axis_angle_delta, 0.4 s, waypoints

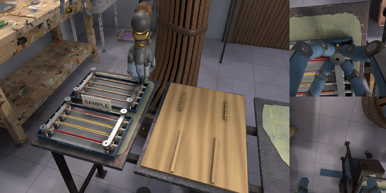R 462 -353 237, 0 0 -100, 0 100 0, 195, tips 0 -110 179, 109 0 179, 0 109 179, -109 0 179. L 481 303 68, 0 0 -100, -96 27 1, 22, tips 0 21 178, 21 1 178, 0 -21 178, -20 0 178. Camera 1050 1027 730, -48 -59 -65, -77 63 -1

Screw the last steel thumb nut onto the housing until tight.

right position: 0.0 -0.1 0.0; rotation: -0.98 -0.16 -0.14 0.1
left position: 0.0 0.1 0.2; rotation: -0.01 -0.03 -1.00 17.7; gripper: 2.7; thumb: 0.0 0.3 0.1; index: 0.3 0.0 0.0; middle: -0.1 -0.3 0.0; ring: -0.3 0.0 0.1
